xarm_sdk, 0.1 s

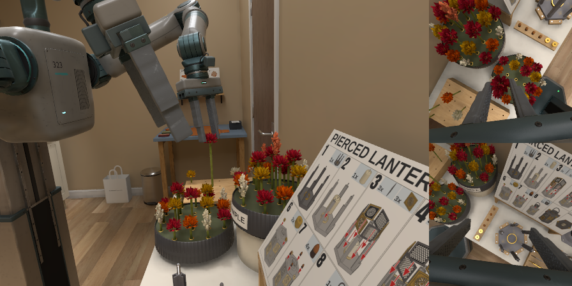R 514 -391 417, 34 16 -93, 43 -90 0, 128. L 539 -41 321, 15 -14 -98, -74 -67 -1, 38. Base. Camera 613 -780 475, -8 97 -23, 100 7 -5
right.set_servo_cartesian([514.1, -391.5, 417.4, 180.0, -22.3, 25.7])
right.set_gripper_position(850)
left.set_servo_cartesian([538.6, -41.0, 321.4, -179.2, -11.9, -48.3])
left.set_gripper_position(254)
base.move(0.0, 0.0, 0.0)

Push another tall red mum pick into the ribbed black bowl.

right.set_servo_cartesian([514.6, -391.0, 417.2, 179.9, -22.3, 25.7])
left.set_servo_cartesian([526.4, -56.7, 271.6, -179.5, -12.1, -48.3])
left.set_gripper_position(214)
base.move(0.1, 0.1, 0.0)
